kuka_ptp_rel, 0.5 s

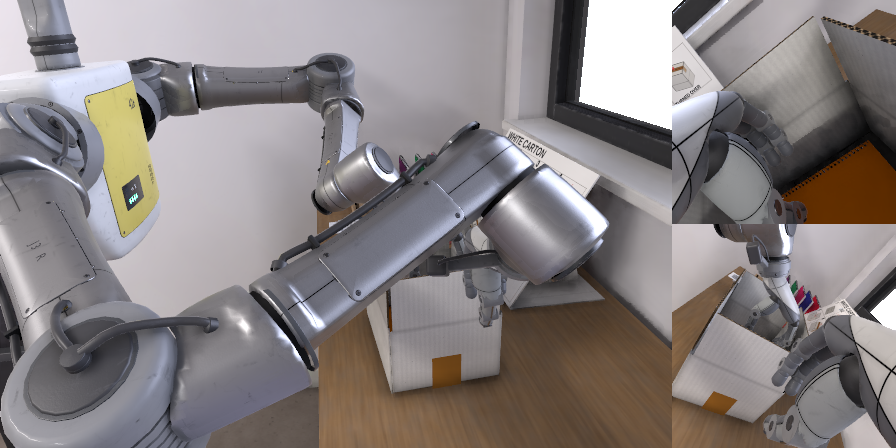R joints 40 65 -25 98 115 -72 -51, 618 -299 1022, 4 26 -97, 15 95 26, 29, tips 15 28 134, 25 74 135, 7 74 136, -11 74 131. L joints 86 26 -98 107 43 -77 114, 621 -73 931, 1 0 -100, -100 -3 -1, 47, tips 13 -19 134, 25 -83 135, 6 -81 135, -11 -87 130. Torso joints 752. Base. Camera 429 -822 1365, 3 92 -38, 99 -7 -9

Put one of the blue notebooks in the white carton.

R: PTP_REL {A1 0.03, A2 -0.20, A3 0.12, A4 -0.05, A5 -0.22, A6 -0.16, A7 0.16}
R: GRIP(29.7)
L: PTP_REL {A1 7.74, A2 7.33, A3 8.94, A4 3.19, A5 18.82, A6 -1.52, A7 -9.60}
L: GRIP(46.2)
L: SET_thumb({thumb_x 0.0, thumb_y -1.2, thumb_z 0.1})
L: SET_ring({ring_x 0.0, ring_y 8.0, ring_z 1.6})
